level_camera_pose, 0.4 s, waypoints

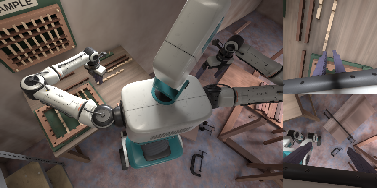R 454 690 512, 0 100 0, 97 0 24, 128. L -213 858 553, 0 100 0, 88 0 -48, 21. Base. Camera 1729, 8 87 48, 100 -9 0
R613672378500600500597500524128 L447714388500600500588500452021 B500500500

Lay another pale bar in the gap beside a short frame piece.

R613673378500600500597500524128 L461717407500600501566500425021
